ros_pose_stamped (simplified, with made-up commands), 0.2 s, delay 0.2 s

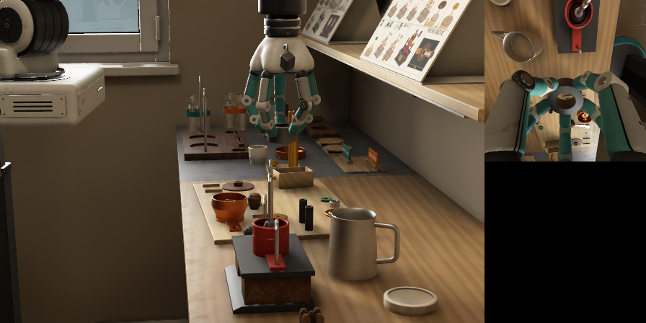R 540 -244 249, 0 1 -100, -61 79 0, 43, tips 0 -30 146, 29 -9 146, 18 24 146, -17 24 146, -28 -9 146. Base. Camera 471 -1559 488, 0 97 -22, 100 0 -1
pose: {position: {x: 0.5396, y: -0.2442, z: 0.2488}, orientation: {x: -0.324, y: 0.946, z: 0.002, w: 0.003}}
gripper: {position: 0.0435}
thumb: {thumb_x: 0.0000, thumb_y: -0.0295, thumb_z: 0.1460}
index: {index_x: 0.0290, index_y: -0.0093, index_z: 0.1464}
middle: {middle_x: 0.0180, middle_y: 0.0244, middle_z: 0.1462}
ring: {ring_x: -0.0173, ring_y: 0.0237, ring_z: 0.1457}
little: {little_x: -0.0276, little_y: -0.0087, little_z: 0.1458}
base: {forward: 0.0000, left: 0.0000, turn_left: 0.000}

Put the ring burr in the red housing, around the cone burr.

pose: {position: {x: 0.5206, y: -0.3440, z: 0.2608}, orientation: {x: -0.252, y: 0.968, z: -0.001, w: 0.002}}
gripper: {position: 0.0289}
thumb: {thumb_x: 0.0000, thumb_y: -0.0184, thumb_z: 0.1412}
index: {index_x: 0.0098, index_y: -0.0027, index_z: 0.1375}
middle: {middle_x: 0.0086, middle_y: 0.0077, middle_z: 0.1382}
ring: {ring_x: -0.0067, ring_y: 0.0102, ring_z: 0.1380}
little: {little_x: -0.0112, little_y: -0.0033, little_z: 0.1382}
